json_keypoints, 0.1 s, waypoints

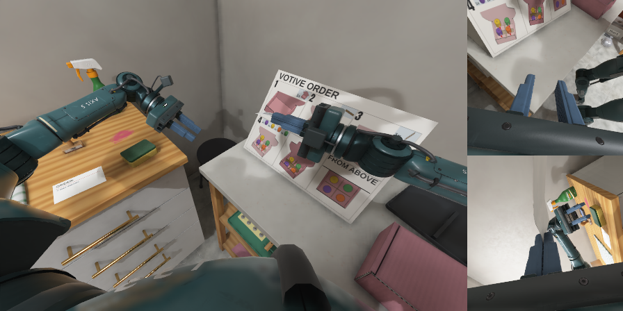R 479 20 250, 37 93 -1, -25 9 -96, 0. L 493 254 150, -1 -82 -57, -100 1 1, 30. Base. Head 16 44. Camera 108 22 478, 69 19 -70, 27 -96 0
{"right": {"points": [434.8, -91.3, 251.9, 481.8, 19.3, 259.9, 476.7, 21.0, 240.6]}, "left": {"points": [494.8, 352.1, 218.7, 468.4, 254.0, 150.1, 518.4, 253.7, 149.5]}, "base": [0.0, 0.0, 0.000], "head": [0.272, 0.772]}

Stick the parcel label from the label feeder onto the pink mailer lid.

{"right": {"points": [429.1, -72.9, 230.0, 472.0, 39.3, 238.6, 466.9, 41.0, 219.3]}, "left": {"points": [494.6, 351.5, 218.3, 468.6, 253.1, 150.0, 518.6, 253.1, 149.4]}, "base": [-0.2, -0.3, 0.000], "head": [0.270, 0.773]}
